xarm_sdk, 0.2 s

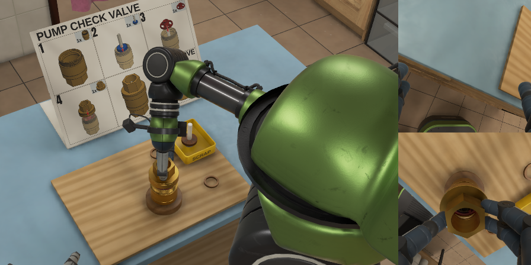R 579 -92 135, 0 0 -100, 66 -75 0, 35, tips 0 -26 144, 12 27 146, -12 27 146. L 534 256 100, 53 -27 -81, 6 -93 35, 126, tips 0 75 145, 12 -74 147, -12 -74 147. Camera -38 517 1128, 46 -53 -71, -73 -68 4
right.set_servo_cartesian([578.5, -92.2, 135.0, 179.9, 0.1, 41.3])
right.set_gripper_position(239)
right.move_thumb(0.0, -25.7, 144.4)
right.move_index(11.5, 27.0, 146.2)
right.move_middle(-11.5, 26.8, 146.4)
left.set_servo_cartesian([533.8, 255.8, 100.3, 156.5, -28.3, 15.4])
left.set_gripper_position(850)
left.move_thumb(0.0, 75.2, 145.4)
left.move_index(11.5, -74.1, 146.5)
left.move_middle(-11.5, -74.1, 146.5)

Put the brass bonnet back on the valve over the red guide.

right.set_servo_cartesian([578.4, -92.3, 133.2, 179.9, 0.2, 44.8])
right.set_gripper_position(141)
right.move_thumb(0.0, 2.4, 133.3)
right.move_index(11.5, 1.1, 137.2)
right.move_middle(-11.5, 0.9, 137.4)
left.set_servo_cartesian([533.8, 256.1, 100.3, 156.5, -28.4, 15.4])
